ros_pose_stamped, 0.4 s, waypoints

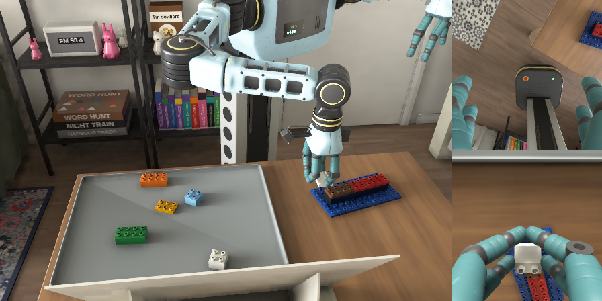R 476 -270 88, -1 0 -100, -88 48 1, 0, tips 19 -7 130, 19 6 130, -19 23 131, -19 -21 132. L 454 115 287, 0 0 -100, 0 -100 0, 112, tips 19 66 131, 19 -66 131, -19 -66 131, -19 66 131. Base. Camera 938 -831 655, -67 46 -58, 57 82 -1
right_pose: {position: {x: 0.4763, y: -0.2700, z: 0.0879}, orientation: {x: 0.510, y: -0.860, z: -0.002, w: 0.007}}
right_gripper: {position: 0.0000}
right_thumb: {thumb_x: 0.0186, thumb_y: -0.0070, thumb_z: 0.1303}
right_index: {index_x: 0.0186, index_y: 0.0062, index_z: 0.1303}
right_middle: {middle_x: -0.0186, middle_y: 0.0230, middle_z: 0.1315}
right_ring: {ring_x: -0.0186, ring_y: -0.0207, ring_z: 0.1316}
left_pose: {position: {x: 0.4537, y: 0.1148, z: 0.2872}, orientation: {x: -1.000, y: 0.000, z: 0.001, w: 0.001}}
left_gripper: {position: 0.1117}
left_thumb: {thumb_x: 0.0186, thumb_y: 0.0661, thumb_z: 0.1310}
left_index: {index_x: 0.0186, index_y: -0.0661, index_z: 0.1310}
left_middle: {middle_x: -0.0186, middle_y: -0.0661, middle_z: 0.1310}
left_ring: {ring_x: -0.0186, ring_y: 0.0661, ring_z: 0.1310}
base: {forward: 0.0000, left: 0.0000, turn_left: 0.000}

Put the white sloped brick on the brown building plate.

right_pose: {position: {x: 0.4926, y: -0.2425, z: 0.0661}, orientation: {x: 0.607, y: -0.795, z: -0.001, w: 0.003}}
right_thumb: {thumb_x: 0.0186, thumb_y: -0.0053, thumb_z: 0.1296}
right_index: {index_x: 0.0186, index_y: 0.0030, index_z: 0.1289}
right_middle: {middle_x: -0.0186, middle_y: 0.0157, middle_z: 0.1295}
right_ring: {ring_x: -0.0186, ring_y: -0.0128, ring_z: 0.1293}
left_pose: {position: {x: 0.4537, y: 0.1151, z: 0.2872}, orientation: {x: -1.000, y: 0.000, z: 0.001, w: 0.001}}
base: {forward: -0.0001, left: 0.0002, turn_left: 0.000}
